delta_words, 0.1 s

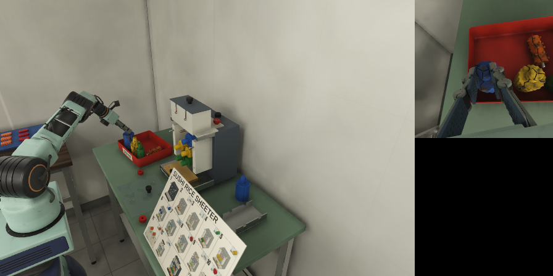R -467 700 1396, 40 78 48, 77 0 -64, 23. Base. Camera 841, 0 48 88, 100 0 0

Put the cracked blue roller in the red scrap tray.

R down 18 near 1 tipaway 0 close 23
